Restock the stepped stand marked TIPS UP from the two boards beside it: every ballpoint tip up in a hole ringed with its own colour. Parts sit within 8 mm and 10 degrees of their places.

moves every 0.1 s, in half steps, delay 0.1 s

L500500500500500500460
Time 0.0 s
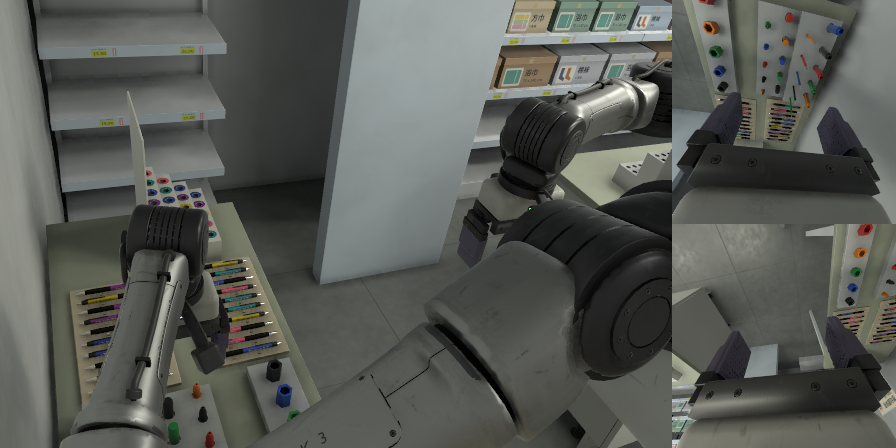C536 R573623409500600500407500462094e635582461 L470647373500600500407500462094e480610292

R501510513507504503500 L502502511506494502460
R502526535519510507500 L507502528512482507460
R514544548527512508500 L518506539517478511500
R531556550527510508500 L531510542517478511460
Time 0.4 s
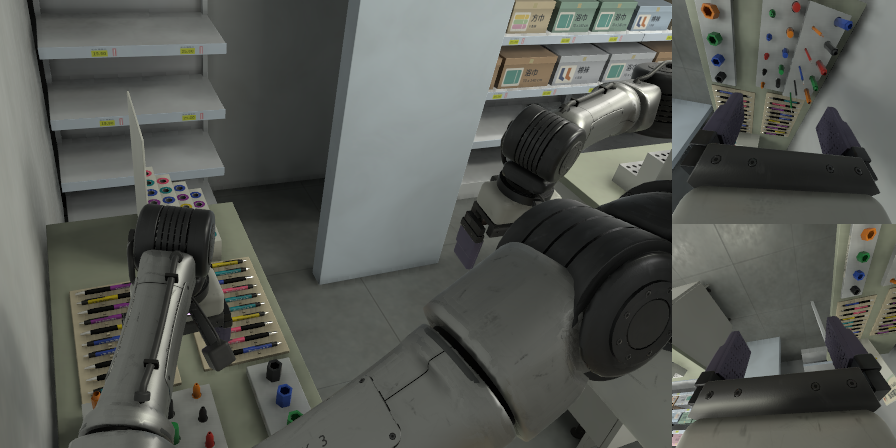C536 R573626413497600509406500467094e637582462 L471648377496600505411499455086e480612293

R545566545522510508500 L541512539516480508460
R556568540519508507500 L546514536512484507460
R562566534516506504500 L550516532511488506460
R566564529511506504500e571524503 L552518526507490503462
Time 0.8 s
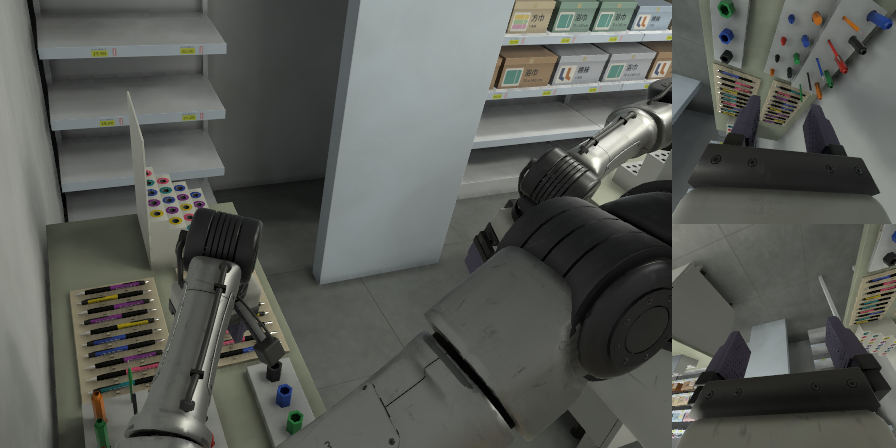C536 R584640423493596525404500473094e647587463 L480650385489598515418499443050e484620297

R568566523507504503500 L557522519506494502500
R572566518 L559526513
R574564513 L559530507
R575564511e579520489 L558530505
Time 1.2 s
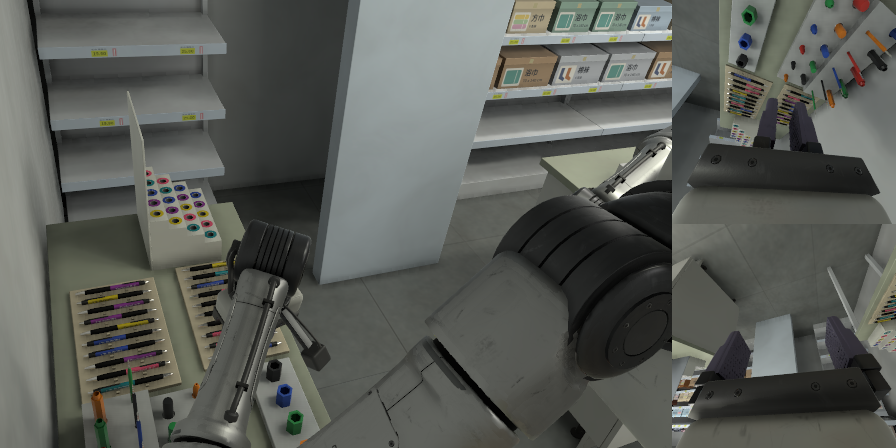C536 R599655428492595530403500475094e663593463 L492655389486597518420500440016e489628301

R576566513e578514486 L558534500
R576564513 L557538496
R577562512 L553542490500498500500
R577562512 L548544486
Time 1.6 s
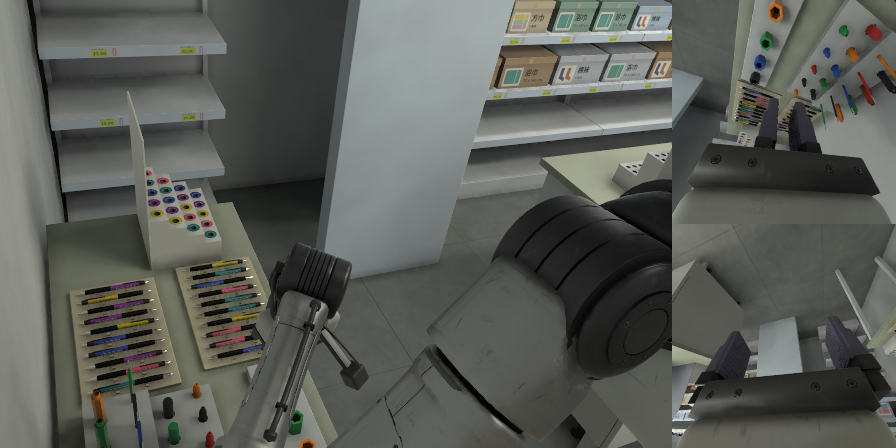C536 R615669430492595530403500475094e681597460 L505663388486597518420500440016e495634302

R572558512e569506476 L540544483
R566550512e560500477 L533542480
R552540509e546500481 L524534481
R540530506e533500485 L516526485
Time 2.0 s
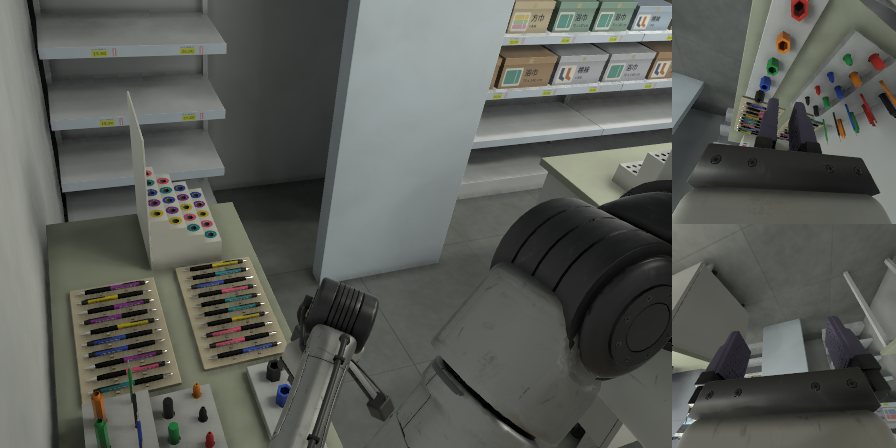C536 R630680433492595530403500475094e696599454 L513672385486597518420500439016e502637298

R524518505 L508516490
hold
L500500500
R498500499
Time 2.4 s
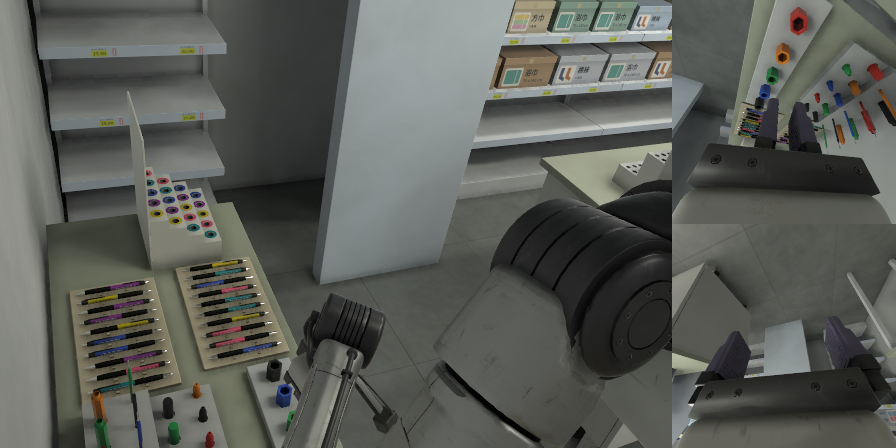C536 R634684433492595530403500475094e701599452 L515675383486597518420500439016e504637295

hold
B501500501
B504500504
B508500508
B512500512
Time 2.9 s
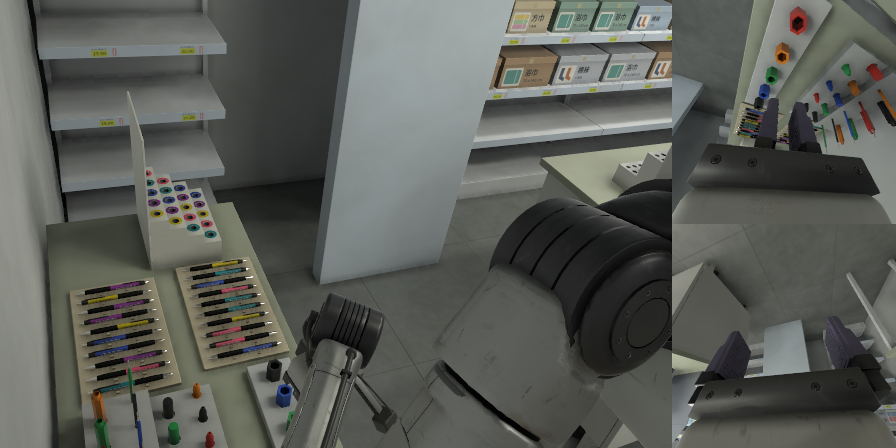C536 R633684435492595530403500474094e699599454 L514675383486597518421500438016e504638295

B516500515
B521500519
B525499523
B529498527
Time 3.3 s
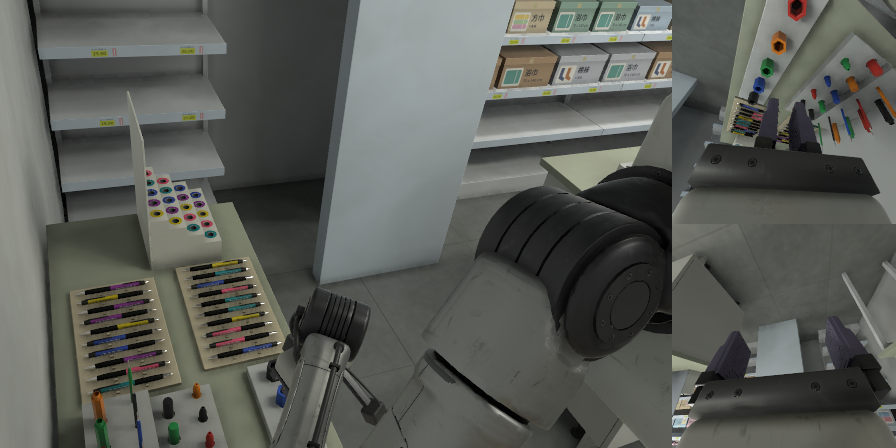C536 R626684442491595529405500470094e692599463 L509675385485597517424500435016e503638297

B533498530
B537497533
B541495536
B545494539
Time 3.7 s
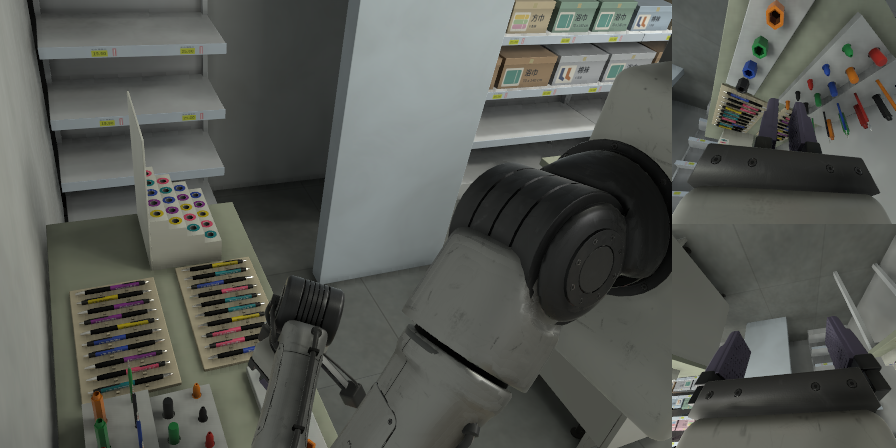C536 R609684459488595528409500460094e672599489 L500675390484597515432500427016e503637302

B548492542
B552490545
B556488548
B559484550
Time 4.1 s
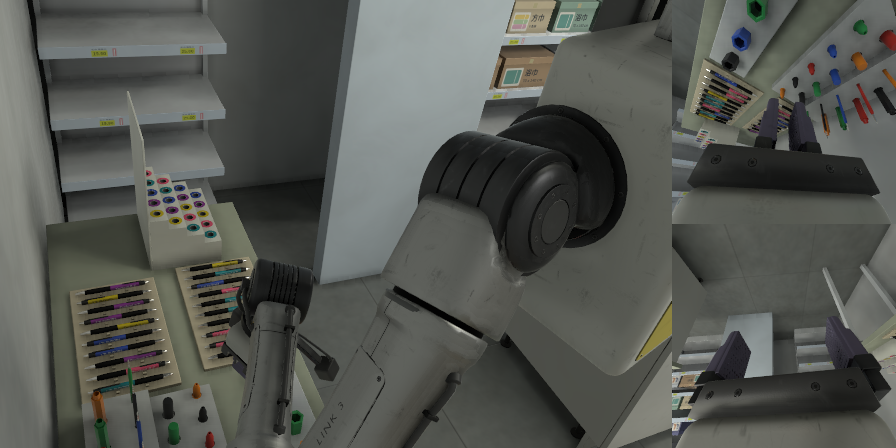C536 R591684478485595527414500449094e653599510 L490675396482597513440500420016e503637308

B560481551
B562478553
B564475555
B566472556
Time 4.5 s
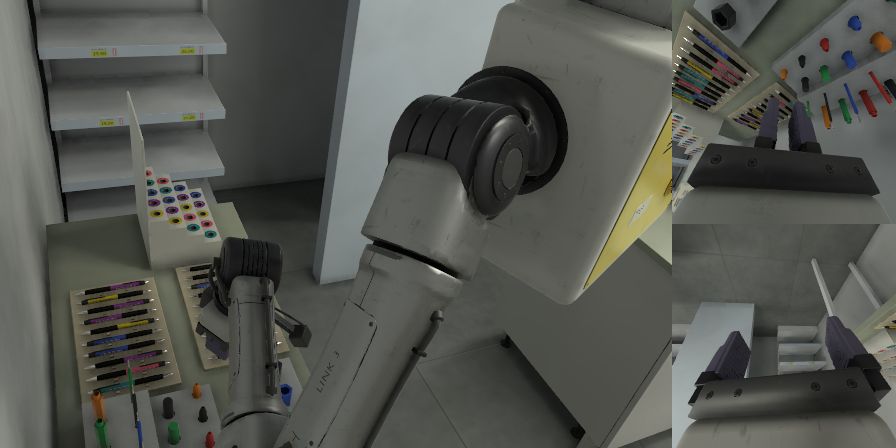C536 R566684502480595524423500437094e622599543 L479675405480597510454500411016e506637319

B566468556
B565464557
B564461558
B563458559
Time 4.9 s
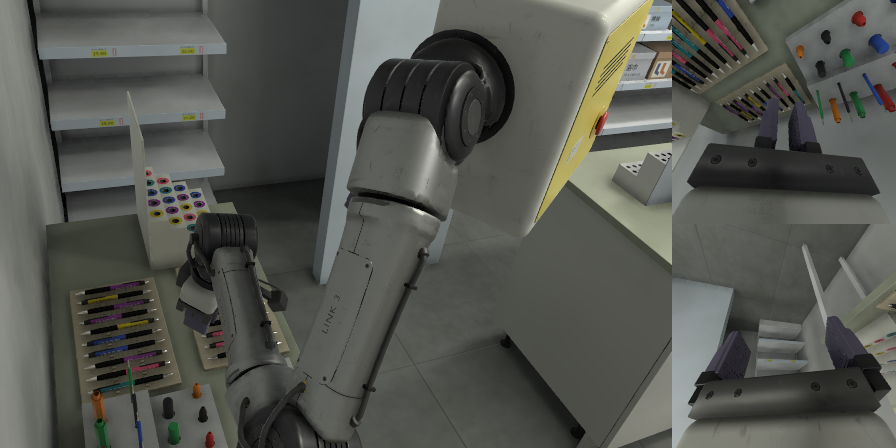C536 R535684530476595520436500423094e577599584 L468675418478597507472500404016e511637341

B561456559
B559453558
B555451557
B552450556
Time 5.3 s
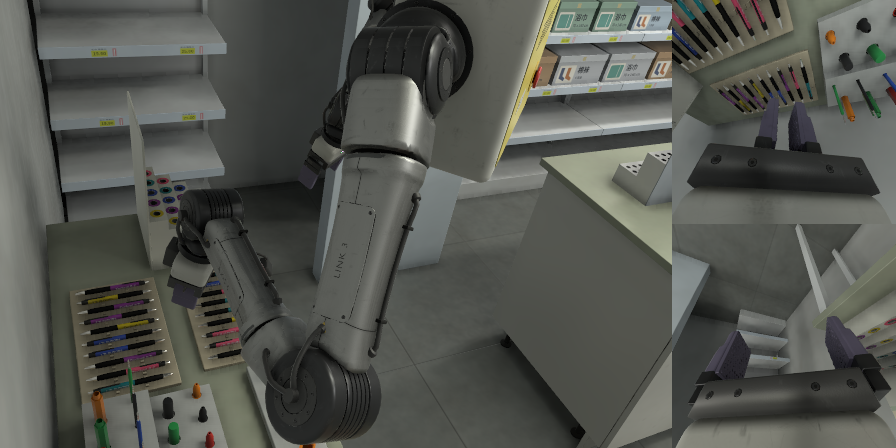C536 R511684549473595516449500414094e549599606 L462675429478597503487500401016e515637357

B549450556
B545449555
B541449553
B537450550
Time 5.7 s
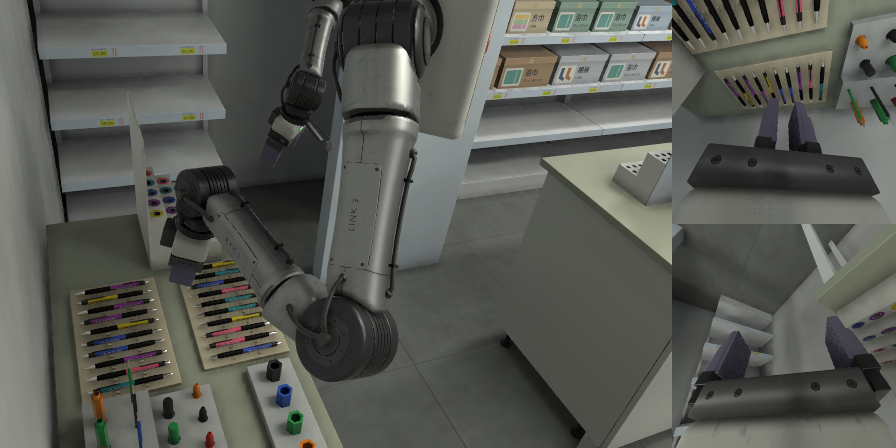C536 R484684570471595511466500406094e506599635 L458675443477597499505500400016e524637384

B534451548
B530453546
B526455544
B522458541
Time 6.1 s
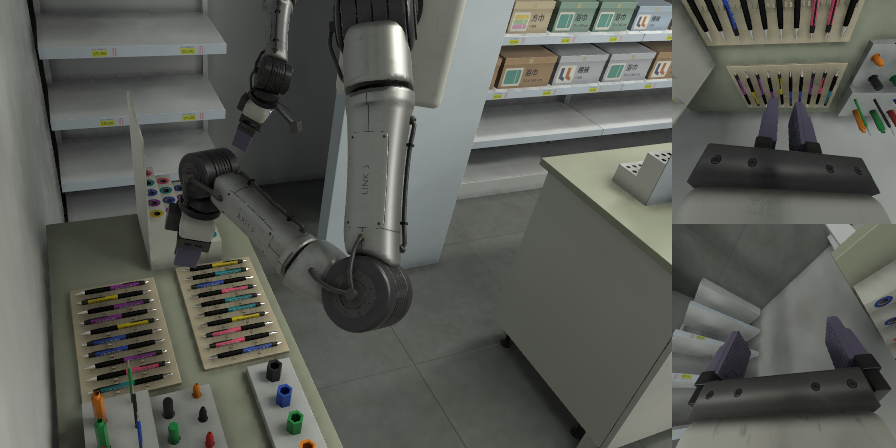C536 R467684582470595507478500403094e485599648 L458675452478597496518500402016e530637400

B519461539
B517464536
B514468532
B511471528
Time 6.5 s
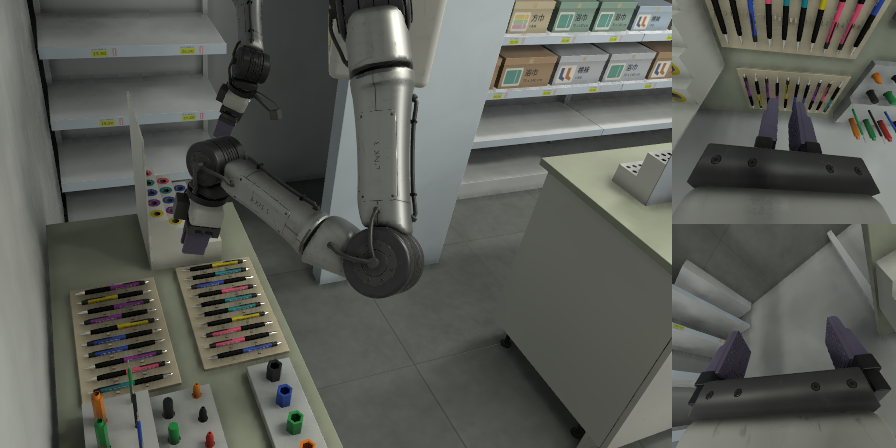C536 R454684590469595503489500401094e462599658 L459675461478597494529500404016e537637417

B509475525
B508478522
B506482518
B504486514
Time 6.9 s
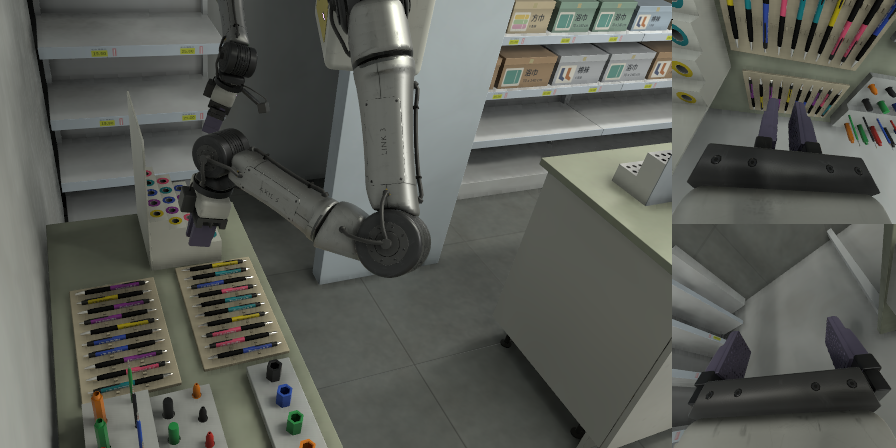C536 R445684595469595501497500400094e446599664 L460675466479597492536500407016e542637431

B503490510
B502494506
hold
hold
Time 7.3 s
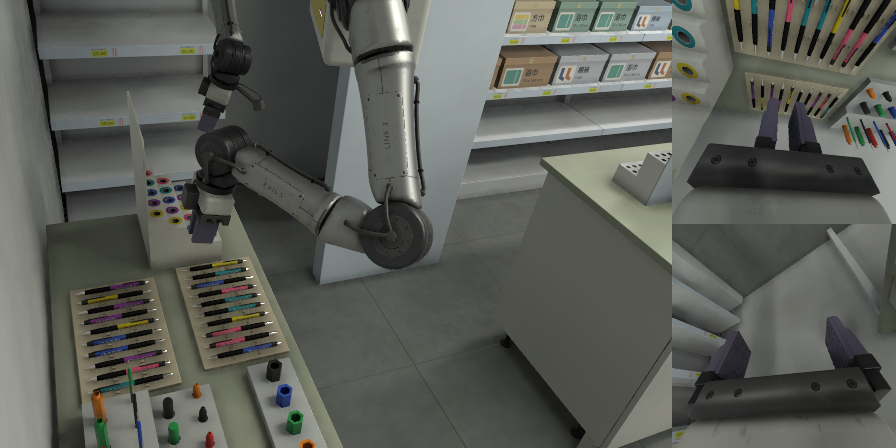C536 R443684596469595500499500400094e443599665 L461675468479597491538500408016e543638434

hold
hold
hold
hold
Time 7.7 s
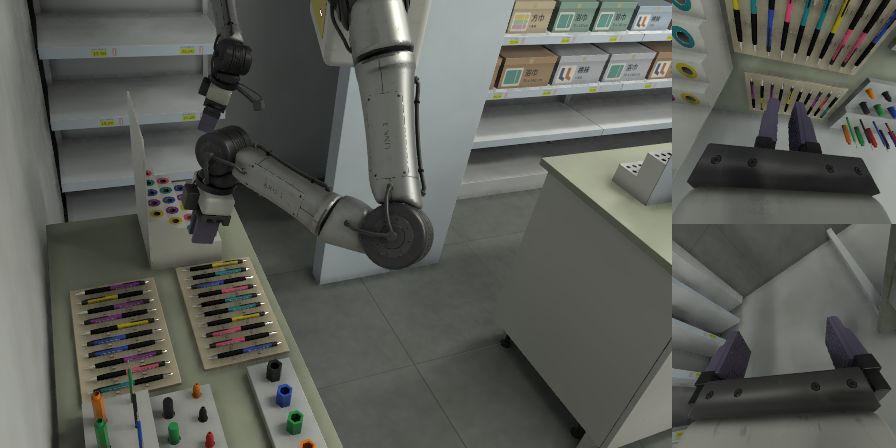C536 R443684596469595500499500400094e443599665 L461675468479597491538500407016e543638434

hold
L499504502500512500500
L499508504502526501500
L497512507501544503500
L496518511501562503500
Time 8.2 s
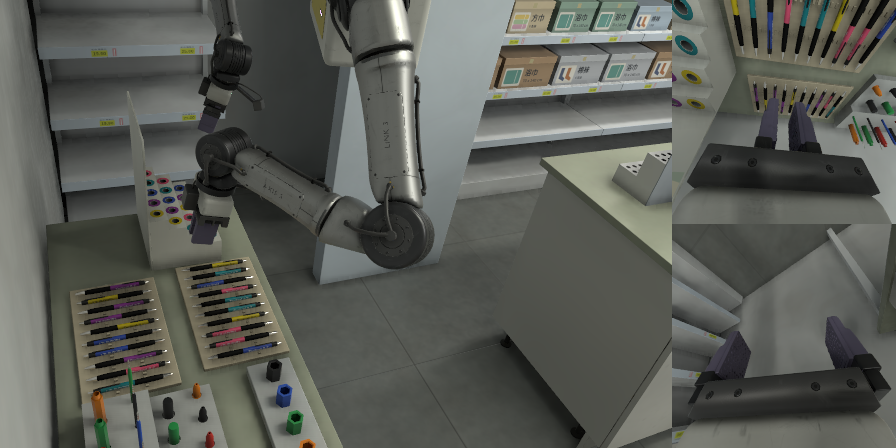C536 R443684596469595500499500400094e443599665 L461676468478597494529500404016e543636432

L495524513503578503500
L497526514504588501500
L501528515504592501500
L501528515506594502500
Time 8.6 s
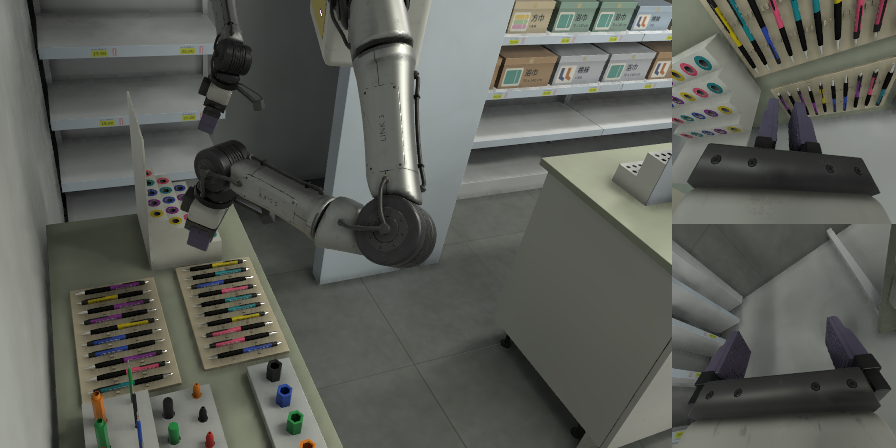C536 R444684596469595500499500400094e443599665 L460682471478597510467502406016e537626420

L503528514506594502500
L506528513505594504500
L509530510506594502500
L510530508504594501500
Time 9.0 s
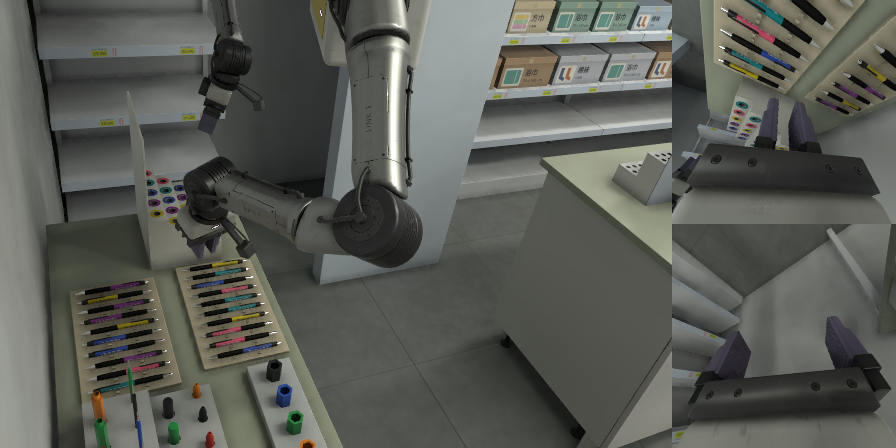C536 R443684596469595500499500400094e443599665 L461687474487596525419504442016e531621416

L511530504504594501500e463504501
L511530504506594502500
L513530500506594502500
L510528495504594501500
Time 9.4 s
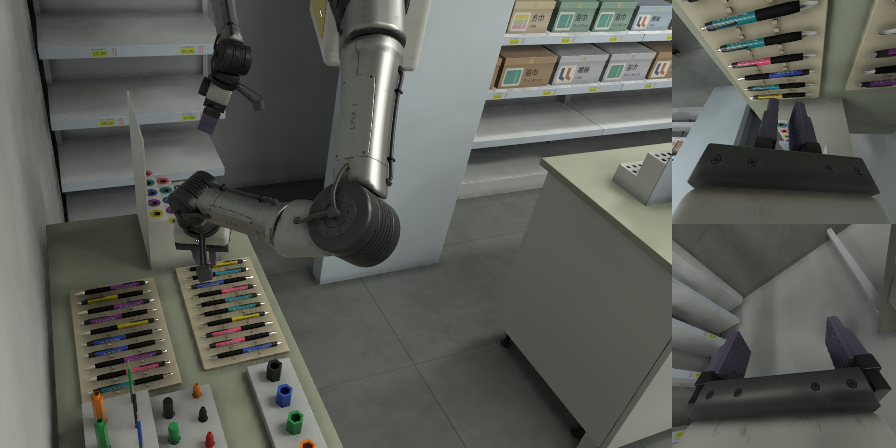C536 R444684596469595500499500400094e443599665 L464695475509595530401504516016e520622416

L509528493504596501500
L509528493506594502500
L507528492504584501500
L507528492504570501500
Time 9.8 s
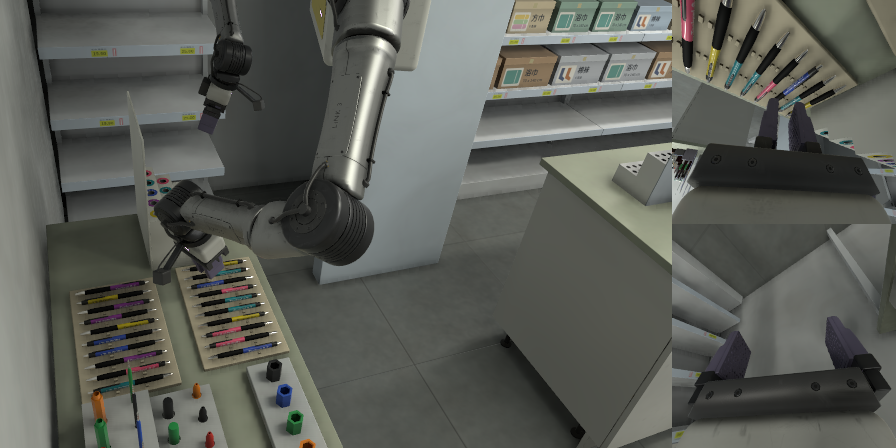C536 R443684596469595500499500400094e443599665 L466701473526594521435501576016e512624419

L505526493502548501500
L501524496502528501500
L500514500500512500500
L500506500500504500500
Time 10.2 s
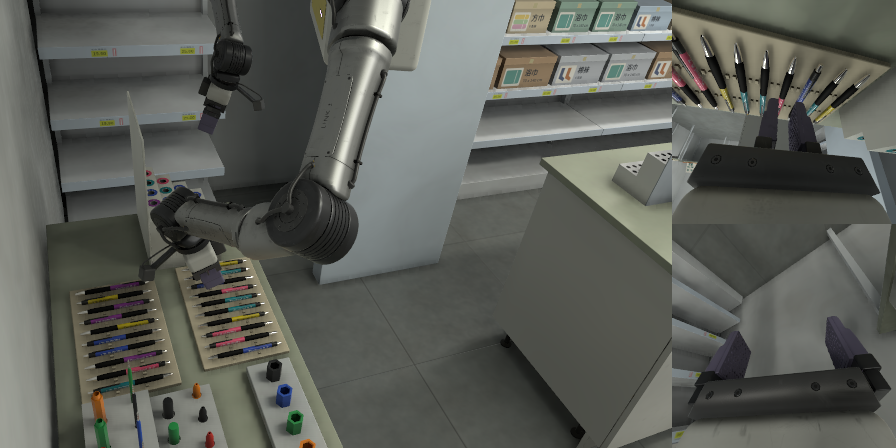C536 R443684596469595500499500400094e443599665 L467706472532594513462500592016e508626421

hold
hold
L501516498
L501530498
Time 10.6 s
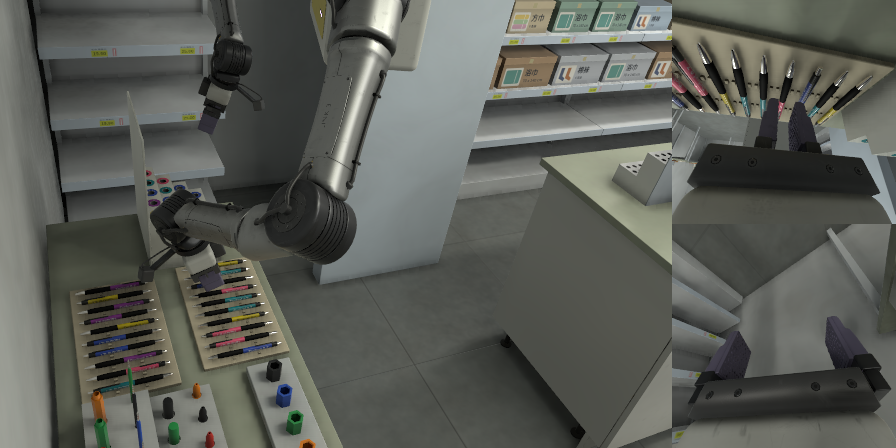C536 R443684596469595500499500400094e443599665 L467706472532594513463500593016e508626421

L503532499
L500522500
L500512500
L500504500
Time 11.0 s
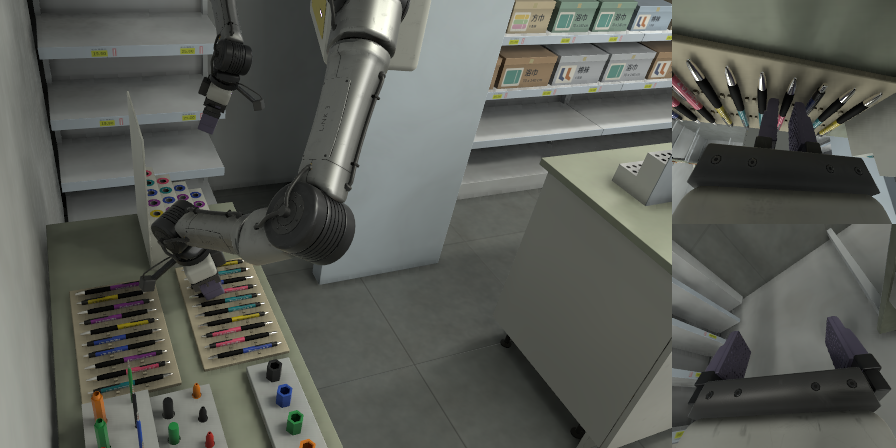C536 R444684596469595500499500400094e443599665 L467712472532594513462500593016e508628423

hold
hold
L500500500500500500483
hold
hold
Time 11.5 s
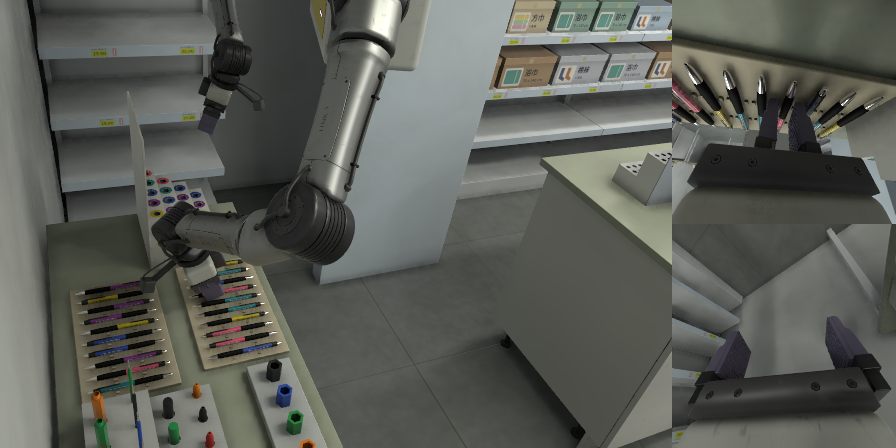C536 R443684596469595500499500400094e443599665 L467713472532594513462500593016e508628423

hold
hold
hold
L500490500
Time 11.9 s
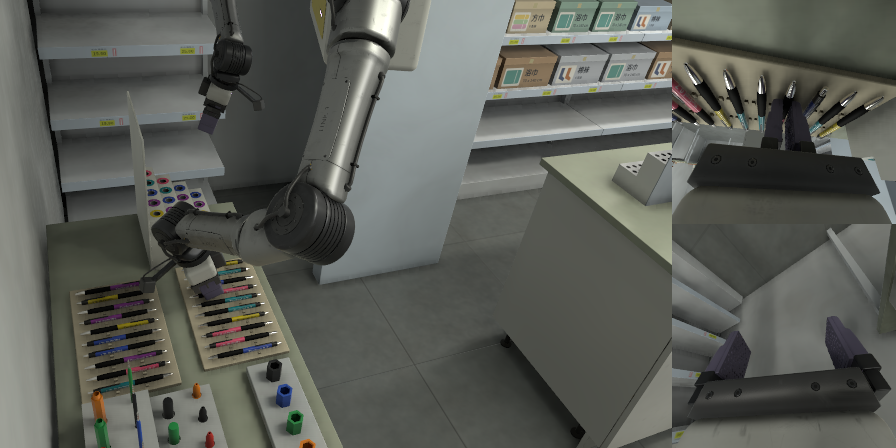C536 R443684596469595500499500400094e443599665 L467713472532594513462500593008e508628423

L499474502
L495458507498498506500
L491448518496498516500
L486444537494498528500
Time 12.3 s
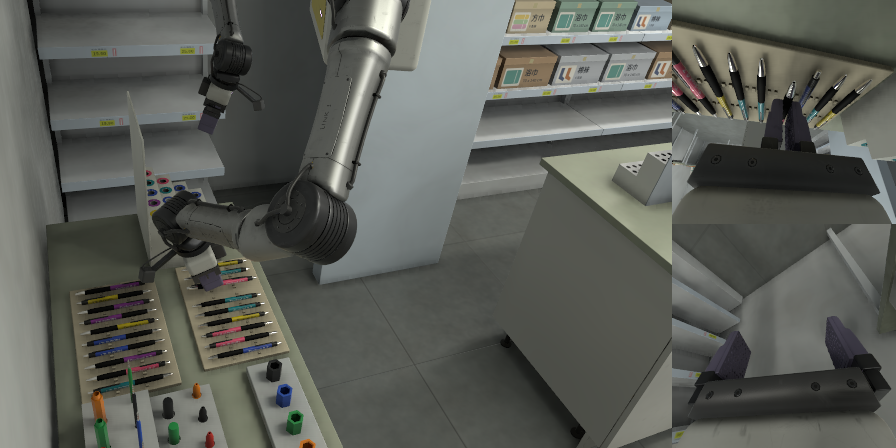C536 R443684596469595500499500400094e443599665 L466705474526596512462499592008e509625420

L476440557491498541500
L469438572487498553500
L464436578485498556500e507532528
L459434581485498556500
